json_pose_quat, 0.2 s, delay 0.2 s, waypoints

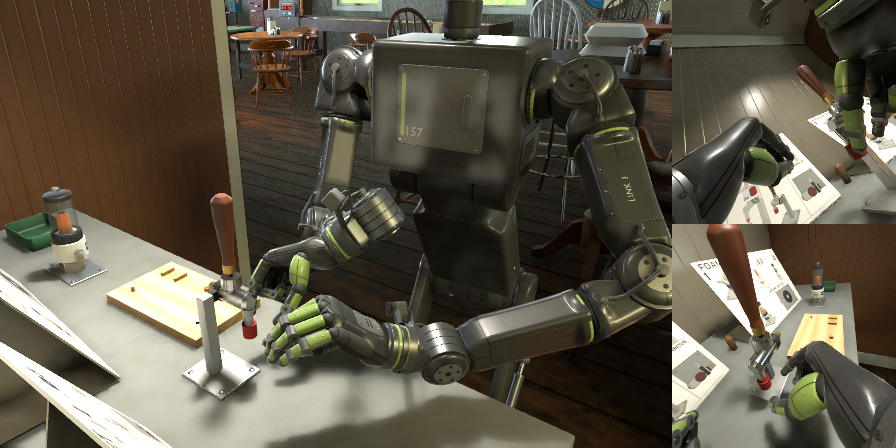R 482 -99 942, 70 -1 -71, 0 -100 1, 21, tips 15 22 125, 15 72 125, 6 43 74, -10 41 65, -21 40 59. L 565 -13 970, 65 -69 -32, -22 23 -95, 0, tips 15 -41 124, 21 -51 125, 4 -50 125, -12 -51 122, -28 -53 109. Base. Camera 979 357 1393, -76 -50 -42, -54 84 -2
{"right": {"position": [0.482, -0.099, 0.942], "rotation": [0.003, 0.925, 0.001, 0.381], "gripper": 0.021, "thumb": [0.015, 0.022, 0.125], "index": [0.015, 0.072, 0.125], "middle": [0.006, 0.043, 0.074], "ring": [-0.010, 0.041, 0.065], "little": [-0.021, 0.040, 0.059]}, "left": {"position": [0.565, -0.013, 0.970], "rotation": [0.215, -0.303, 0.755, -0.541], "gripper": 0.000, "thumb": [0.015, -0.041, 0.124], "index": [0.021, -0.051, 0.125], "middle": [0.004, -0.050, 0.125], "ring": [-0.012, -0.051, 0.122], "little": [-0.028, -0.053, 0.109]}, "base": [0.000, 0.000, 0.000]}

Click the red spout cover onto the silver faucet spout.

{"right": {"position": [0.425, -0.121, 0.955], "rotation": [-0.039, 0.919, 0.104, 0.378], "thumb": [0.016, 0.021, 0.124], "index": [0.015, 0.073, 0.125], "middle": [0.006, 0.044, 0.074], "ring": [-0.010, 0.040, 0.065], "little": [-0.022, 0.039, 0.059]}, "left": {"rotation": [0.217, -0.307, 0.754, -0.538], "thumb": [0.016, -0.045, 0.123], "index": [0.021, -0.048, 0.125]}}
